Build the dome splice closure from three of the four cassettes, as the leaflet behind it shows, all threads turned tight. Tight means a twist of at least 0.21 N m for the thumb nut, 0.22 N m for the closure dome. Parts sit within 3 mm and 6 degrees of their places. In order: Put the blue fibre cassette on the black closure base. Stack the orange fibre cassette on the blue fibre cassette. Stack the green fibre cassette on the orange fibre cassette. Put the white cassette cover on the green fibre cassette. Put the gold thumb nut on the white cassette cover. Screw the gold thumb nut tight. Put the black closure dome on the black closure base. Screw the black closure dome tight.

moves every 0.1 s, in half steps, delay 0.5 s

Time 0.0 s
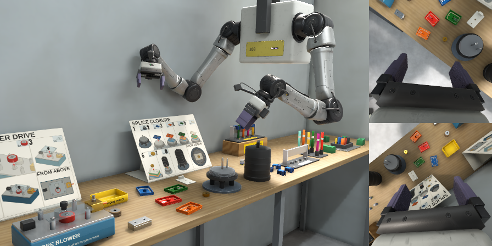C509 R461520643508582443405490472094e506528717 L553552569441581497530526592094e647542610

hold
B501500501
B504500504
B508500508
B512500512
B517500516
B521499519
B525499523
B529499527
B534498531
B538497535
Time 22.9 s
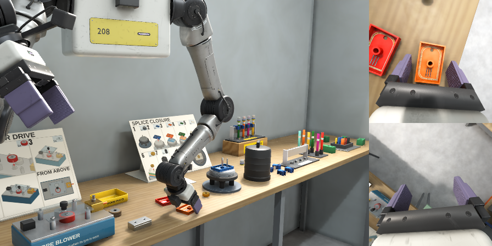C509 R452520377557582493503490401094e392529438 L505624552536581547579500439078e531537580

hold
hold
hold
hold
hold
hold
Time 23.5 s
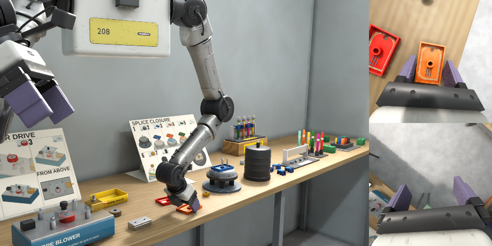C509 R452520377557582493503490401094e392529438 L505624553536581547579500439056e531537580

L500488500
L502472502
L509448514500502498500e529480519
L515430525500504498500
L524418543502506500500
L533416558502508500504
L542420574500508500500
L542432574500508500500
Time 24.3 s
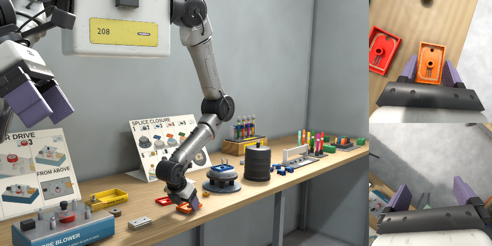C509 R452520377557582493503490401094e392529438 L505621553536581547579500439056e532536581

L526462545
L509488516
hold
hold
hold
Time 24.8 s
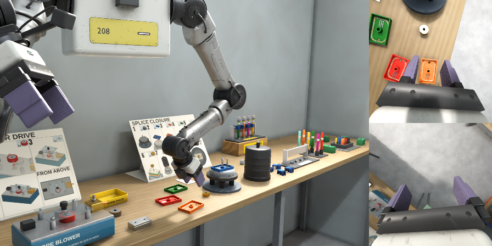C509 R452520377557582493503490401094e392528438 L511603562539580545576500435050e545524593

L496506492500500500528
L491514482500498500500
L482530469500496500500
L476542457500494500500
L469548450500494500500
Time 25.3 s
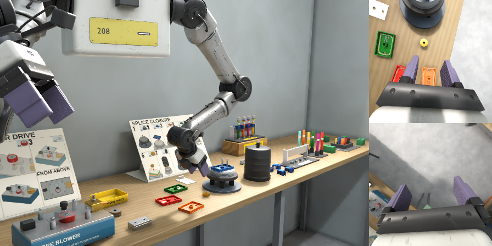C509 R452520377557582493503490401094e392528438 L515597570540580544575500433050e550518597

L469546450500494500500
L474540455500494500500
L480532465
L487522477500498500500
L493514486
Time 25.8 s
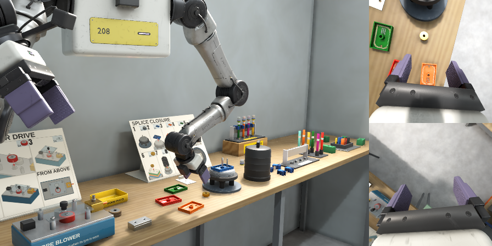C509 R452520377557582493503490401094e392528438 L512602565539580545576500435078e545524593

L498506494
hold
hold
hold
L500500500
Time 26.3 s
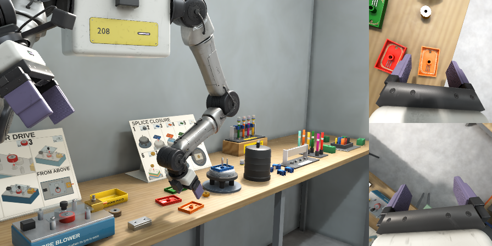C509 R452520377557582493503490401094e392528438 L506611555537580547579500438078e536533585

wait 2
L500508502
L502516504
L504530506
L506540508
L504540506
L502534502
L502526500
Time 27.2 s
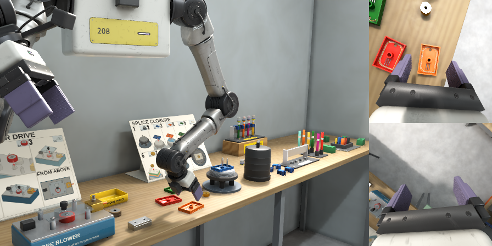C509 R452520377557582493503490401094e392528438 L506613554537580547579500439078e535533584

L500516500
L500506500
hold
hold
L500500500500498500472
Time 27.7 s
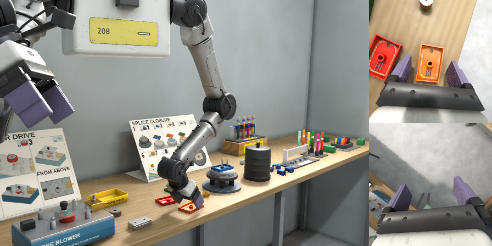C509 R452520377557582493503490401094e392528438 L507622555537580547579500438078e533535582

hold
L500500500500500500500
hold
hold
hold
hold
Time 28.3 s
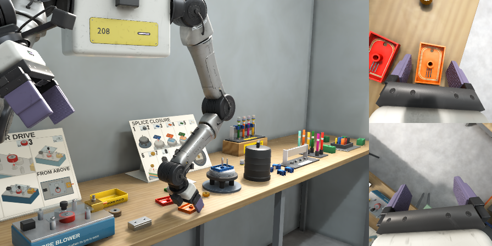C509 R452520377557582493503490401094e392528438 L507624555537580547579500439078e532536581

hold
hold
L500500500500500500494
hold
hold
